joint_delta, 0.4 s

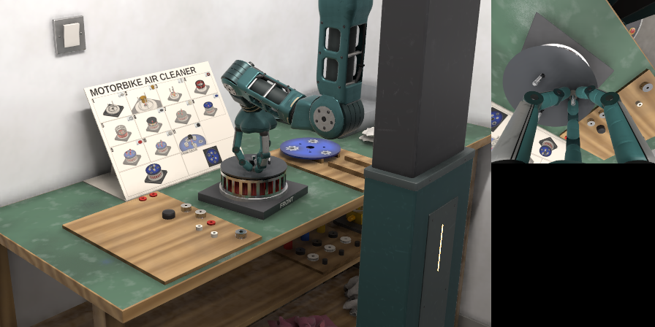R joints -1 -6 111 -40 -96 -106, 350 -66 904, 0 0 -100, -16 99 0, 12, tips 0 -14 152, 12 7 153, -13 7 153. Torso joints 811. Base. Camera -730 1197 1541, 62 -70 -36, -75 -66 0

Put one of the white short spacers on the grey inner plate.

R489507532495464480508t500495500i505503500m495502500
